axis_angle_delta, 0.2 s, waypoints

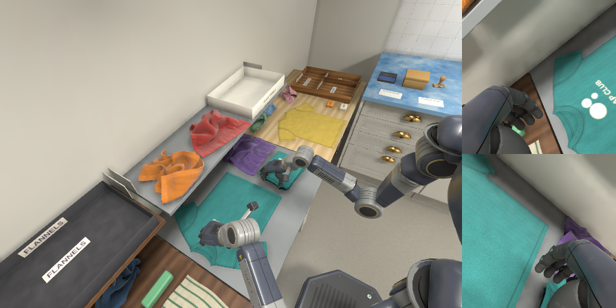R 547 -167 126, 0 0 -100, 100 0 0, 61, tips 15 10 125, 21 85 125, 4 87 125, -12 85 122, -27 86 109. L 565 217 217, 0 0 -100, -100 0 0, 59, tips 15 -12 124, 21 -86 125, 4 -84 125, -12 -84 121, -27 -86 110. Base. Camera 299 446 978, 43 -56 -71, -84 -54 -8

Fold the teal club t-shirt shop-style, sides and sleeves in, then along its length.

right position: 1.1 0.5 -0.4; rotation: 0.29 -0.95 0.11 0.1; gripper: 5.0; thumb: 0.0 0.6 0.0; index: 0.0 -0.6 0.0; middle: 0.0 -0.4 0.0; ring: 0.0 -0.5 0.0; little: 0.0 -0.4 0.0
left position: 0.0 0.0 -5.0; rotation: 0.32 -0.92 0.21 0.2; gripper: 4.9; thumb: 0.0 -0.2 0.0; index: 0.0 0.7 -0.1; middle: 0.0 0.6 0.0; ring: 0.0 0.5 0.0; little: 0.0 0.5 0.0
base: 0.0 0.0 0.0
